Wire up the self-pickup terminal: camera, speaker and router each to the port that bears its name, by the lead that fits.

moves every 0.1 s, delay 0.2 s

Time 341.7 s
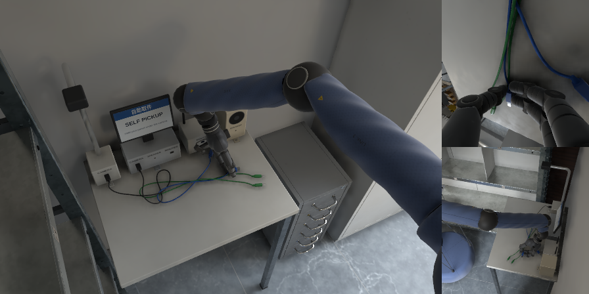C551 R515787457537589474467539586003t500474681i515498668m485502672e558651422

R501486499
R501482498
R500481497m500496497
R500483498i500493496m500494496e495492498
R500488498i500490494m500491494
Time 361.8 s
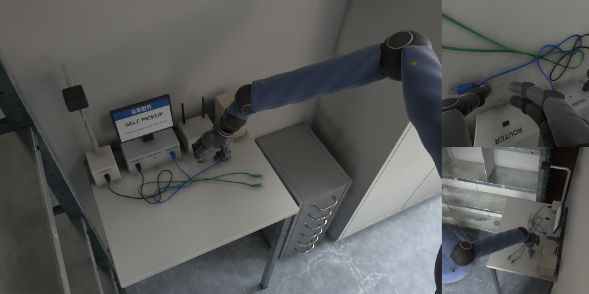C551 R493779463460591506412463469035t500440677i515496667m485500671e618639437

R502490497
R497485499
R494481500
R493480501
R493482501
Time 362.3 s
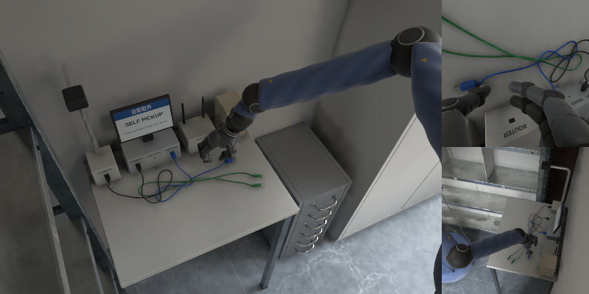C551 R495775462459591506412463469036t500440677i515496667m485500671e620635437

R495489500
hold
hold
R502500499501505497500
R505502500501511495500e486498500
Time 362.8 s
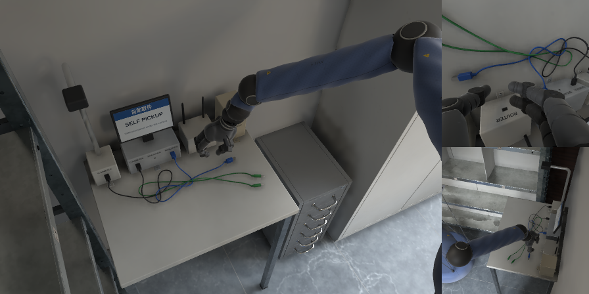C551 R493769462460591506412463469036t500440677i515496667m485500671e620632437

R505503500502515493500
R507504501502519490500
R508507501501521489500
R508505503501522488500
R508505502500522488500e459504495
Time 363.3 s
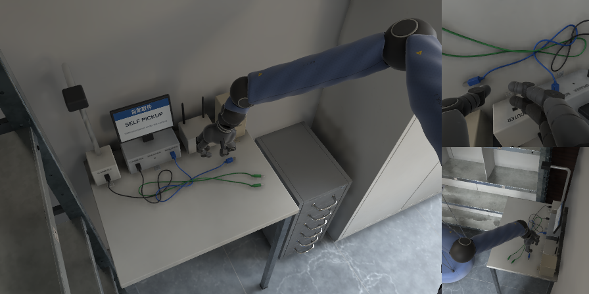C551 R496772464474595516403475493036t500440677i515496667m485500671e610631437

R508504502499522488500e458506494
R508504503498522488500
R508505503498522488500
R509506503497522488500e457514490
R509505504496522489500
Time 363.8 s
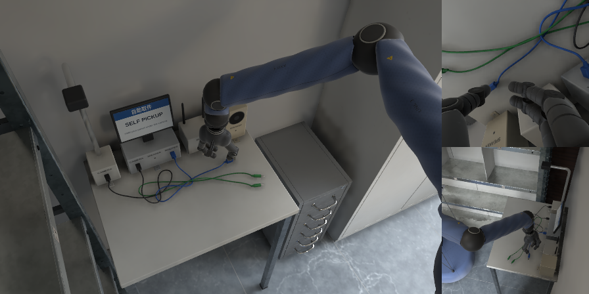C551 R502776466502598519406496533036t500440677i515496667m485500671e590635434

R507504503496520490500
R506503502496517492500
R505502501497513494500
R504502501497509495500
R502500499498505497500
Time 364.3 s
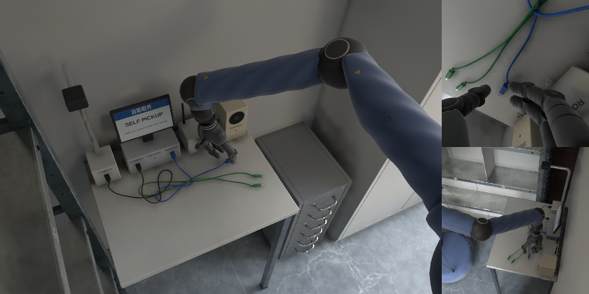C551 R507779468524597506425515564036t500440677i515496667m485500671e575642430

hold
hold
hold
R502504500501499500500
R503510501
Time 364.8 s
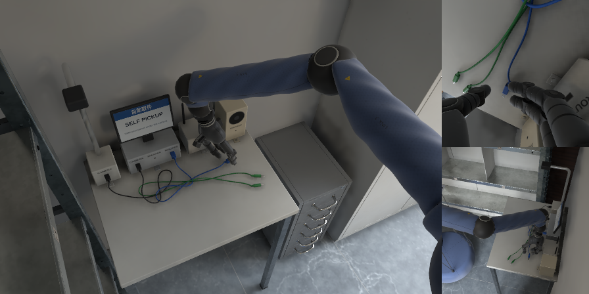C551 R508779469528596502429519568036t500440677i515496667m485500671e572644429

R504512500500499499500
R504511499
R503510499
R502508499500500499500
R502504496498504497500
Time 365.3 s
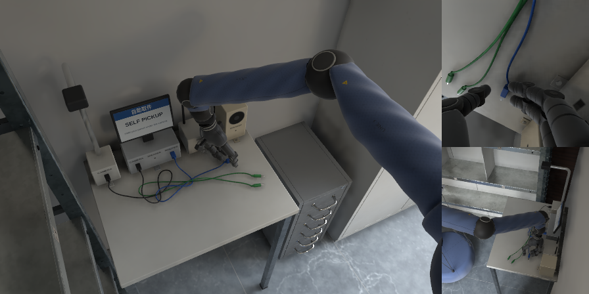C551 R509785469529596503429519567036t500440677i515496667m485500671e572648428

R503501493496509495500e477513488
R505500493496510494500e471511486
R504500493495509494500e468511483
R504499495495508494500e465515480
R503499496495507495500e464519479
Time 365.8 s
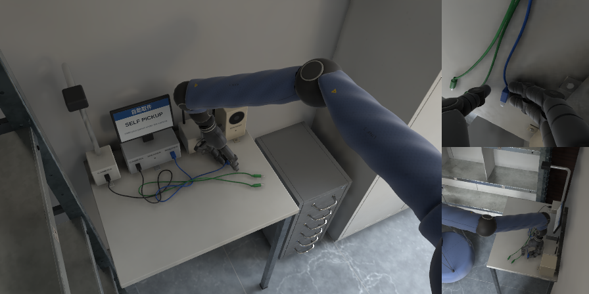C551 R511788467535593493439528574036t500440677i515496667m485500671e562652423

Ri500501501
hold
R502499498500500499500
Ri500502501
hold
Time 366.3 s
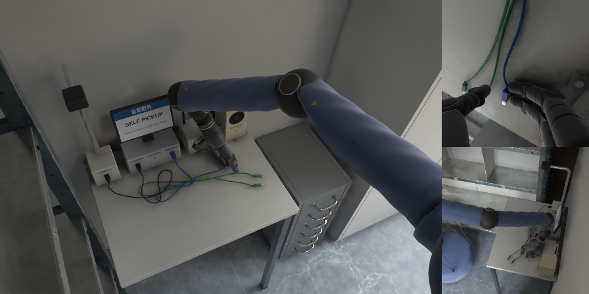C551 R512788466539591485447536577036t500440677i515496667m485500671e554655419

Ri500502502
R500500496
R500501495i500503502
hold
Ri500504502
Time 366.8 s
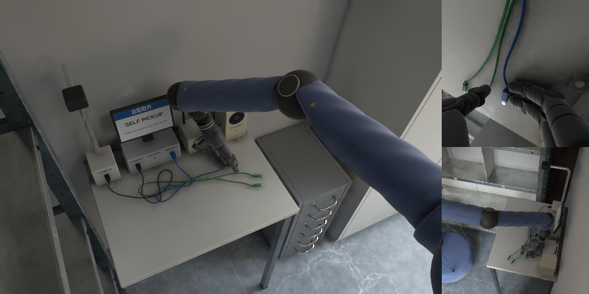C551 R512788466540591485447536577035t500440677i515495667m485500671e554655419

Ri500505503
Ri500506503
Rt500512500
Rt500526501i500507504
R501501497t500521503i500507504
Rt500519502i500508504
Rt500519500
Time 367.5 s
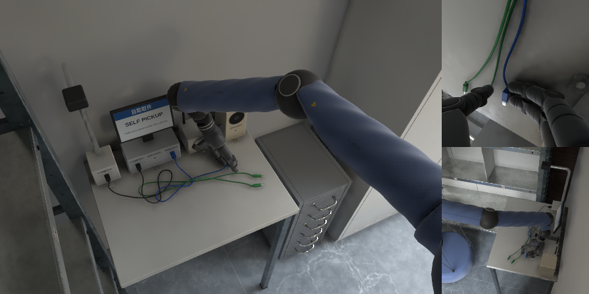C551 R512788466539591485447536577020t500455678i515496667m485500671e554655419

Rt500521499i500508505
Rt500522497
Rt500523495m500499499
Rt500523494i500504504m500497498
Ri500501503m500494496
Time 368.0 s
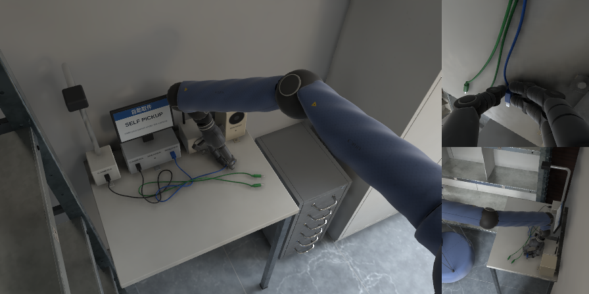C551 R512787465540591485447536577004t500474680i515498668m485502672e554655419

Ri500498501m500490494
Ri500495500m500487493
Ri500493498m500485492
hold
R501501498
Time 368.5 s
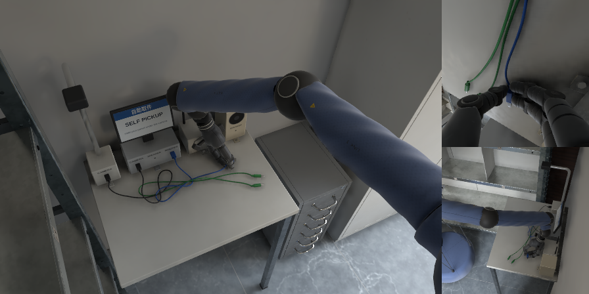C551 R512787465540590484447537576003t500475681i515498669m485503671e553656418

R501497498
R501492498
R500487498i500496495m500496498e498489499
R500482498i500494494m500493498e495484499
R500479497i500493493m500491496
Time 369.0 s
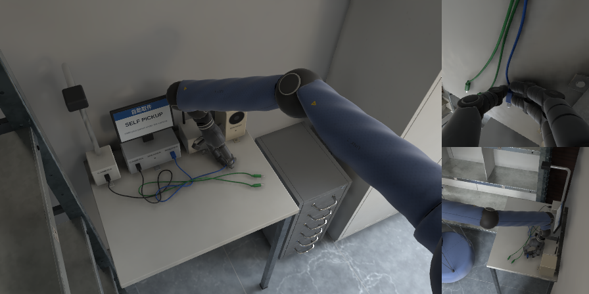C551 R512785466540590485447536577003t500476681i515499670m485503672e555652420

R501483498i500488491m500486494
R501489499i500484489m500483491
R500495498i500483490m500482490
R500497498
hold
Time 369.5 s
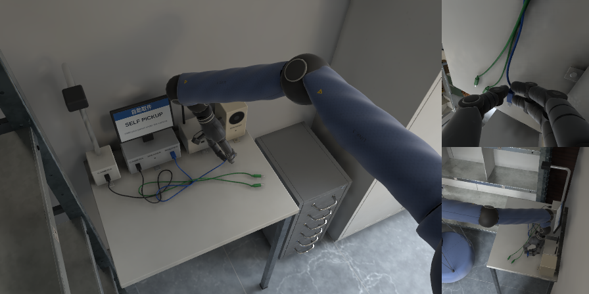C551 R512778465540591485447536577003t500476681i515500668m485504672e556645421

hold
hold
hold
R501498498
hold
hold
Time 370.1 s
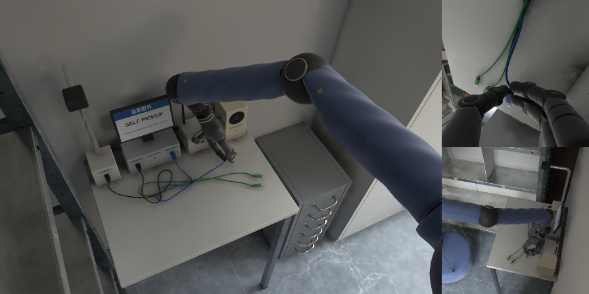C551 R512778465540590485447536577002t500475681i515498668m485502672e556645422

hold
R500498497504495503500
R499497495507490507500
R499494494509487511500
R498494494511485514500
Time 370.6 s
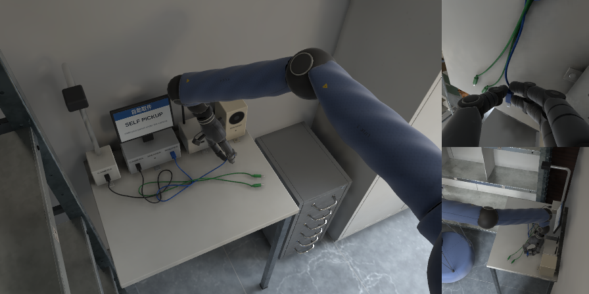C551 R512778465536593493440530574002t500475681i515498667m485502672e564640425

R497495493511483517500
R496495493511482518500e562493517
R497495494510483518500e565501515
R498495495509483519500e566502512
R498495495508482520500e566499508
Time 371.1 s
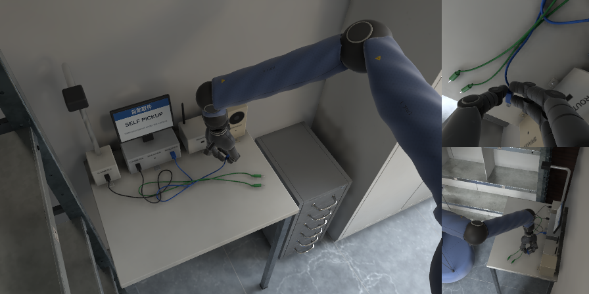C551 R510776463506598519416494553002t500475681i515498667m485501671e595630435

R498498494507482520500
R498496495506482521500
R499496496505482521500
R499497496504482521500
R498497497504483522500
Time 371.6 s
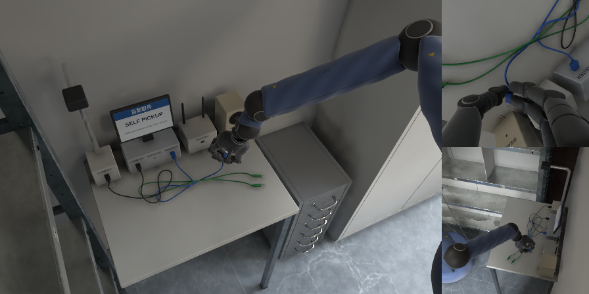C551 R507774461463589526412457521002t500475681i515497667m485501671e630633437

R499498498503483523500e560540489
R499498498501482523500
R499498499500482523500
R497498499499483523500
R497499499498483523500
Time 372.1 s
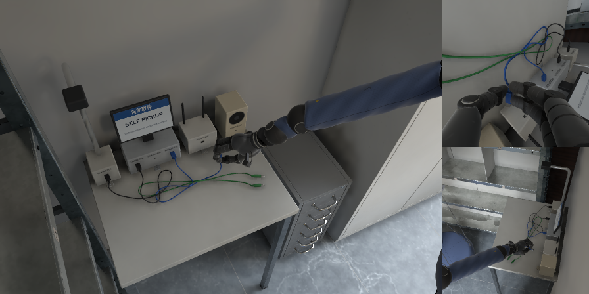C551 R505772459425566511434425494002t500474681i515497667m485501671e656649432

R497500500497483522500
R494502506497484521500
R492505511497487518500
R491508514497491512500e474535497
R492508514498495506500
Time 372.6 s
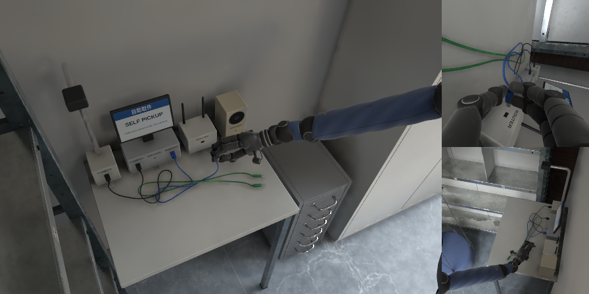C551 R501772461407533483469406485002t500474681i515497667m485501671e655668429

R495504509
hold
hold
hold
R499499499
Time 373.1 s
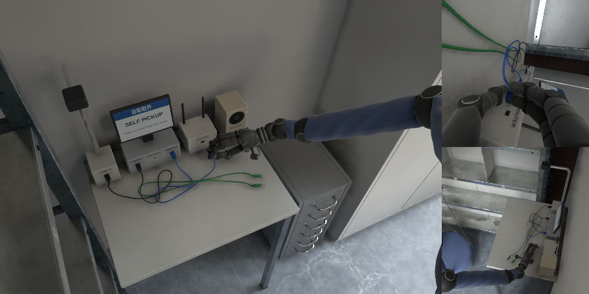C551 R499774465406528479475404486002t500474681i515497667m485501671e650674429

hold
R498499500
R497499500
hold
hold
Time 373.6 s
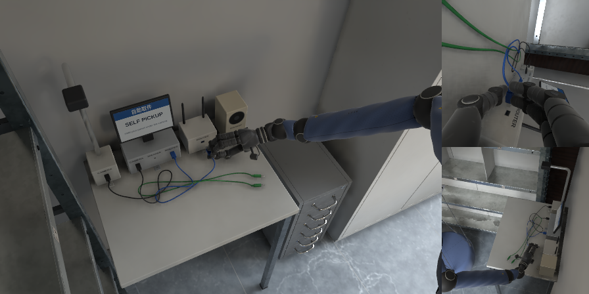C551 R498774466406528479475404486002t500474681i515497667m485501671e649674429

R500498499
R498499502500501501500
R497499505
R496500505499501501500
R496500506
R497500506499501500500
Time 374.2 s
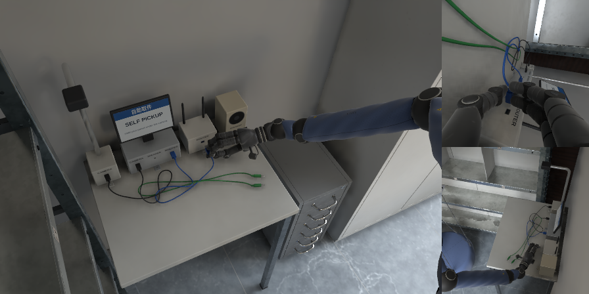C551 R497774468406527479476404486002t500474681i515497667m485501671e647676429

R496498506
R496499504500501501500
R497499503
R497499502
R497498502
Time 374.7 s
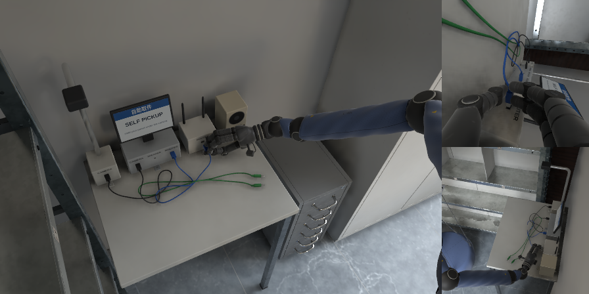C551 R495775471405525480477403488002t500474681i515497667m485501671e645679428

R498498501
R498498501
R498498501
R499498502
Ri500498500m500498499
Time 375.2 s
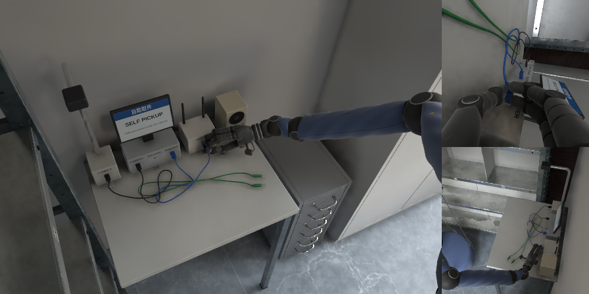C551 R494775473405525480477403488002t500474681i515497667m485501671e644679429

Ri500497500m500497499
Ri500496500m500496498
Ri500493498m500493496
Ri500490496m500489494
R499498502502500500500i500487494m500487493
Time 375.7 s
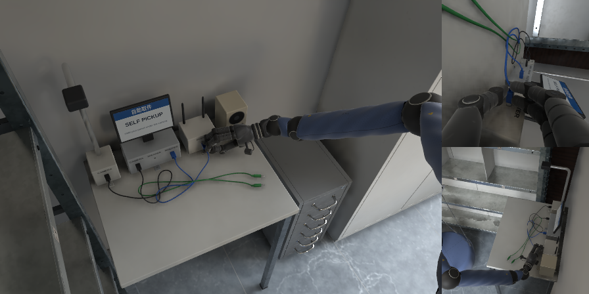C551 R494775473405525480477403488003t500476681i515499669m485503672e643679429

R498498504504500501500
R498498505
R498498507
R497498508
R497498510i500498498m500496499
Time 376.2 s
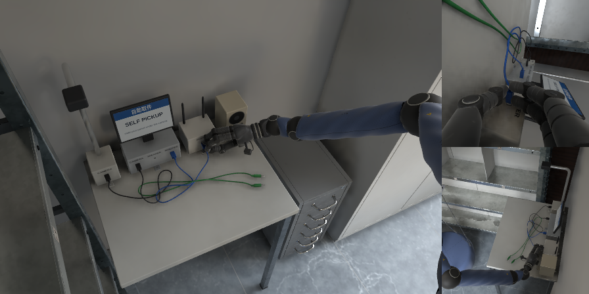C551 R494776474405525480478404486002t500475681i515498668m485502671e642680428

R496498511i500496496m500494498
R496498511i500495495m500492497
Ri500491495m500488495
Ri500487495m500484493
Ri500487496m500483492
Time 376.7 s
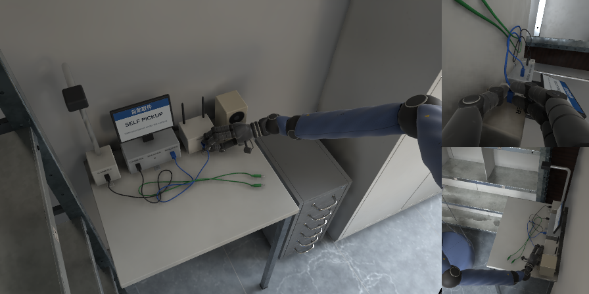C551 R493776475405525480478404486003t500476681i515500667m485504672e640681428

hold
R496498508
R497498506i500495499m500495497
R498499503i500492498m500492495
R500499500i500490497m500490493
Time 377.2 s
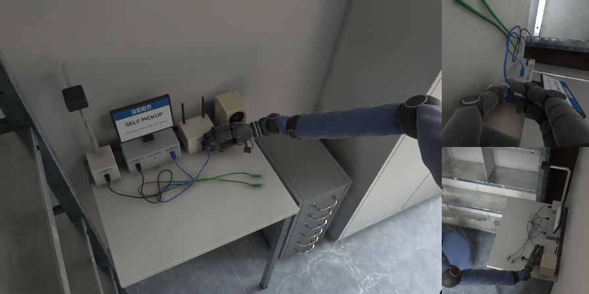C551 R494776475405525480477404486003t500476681i515499668m485504672e640681428

R501498497i500487496m500486491e501500500
Ri500487497m500483490
Rm500482489
hold
hold
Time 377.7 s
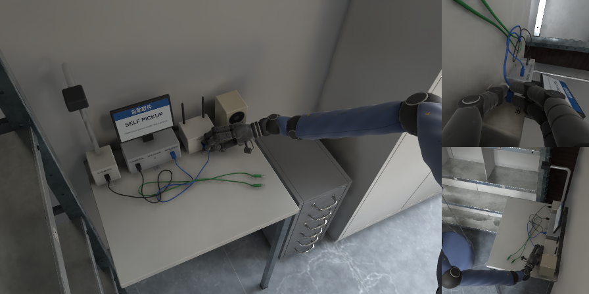C551 R494775475405525481478404486003t500475681i515498669m485502671e642680429

Rt500498499i500499498m500498500
Rt500485497i500498496m500498500
Rt500489496i500498495m500497500
Rt500488496i500497495m500495499
Rt500489500i500495495m500494498
Rt500484502i500494497m500494497
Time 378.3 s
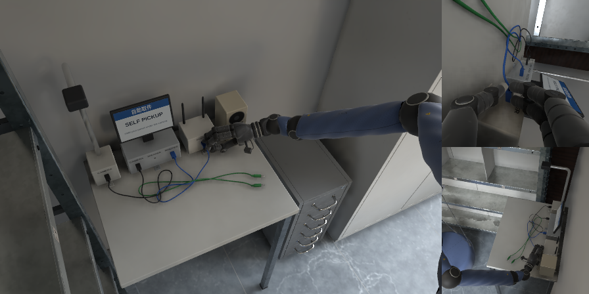C551 R494775475405525481478404485013t500464679i515498666m485501671e642680429

Rt500483504i500495501
hold
Rt500510500i500502505m500502499
Rt500516499i500504506m500504500
Rt500521496i500506506m500505500
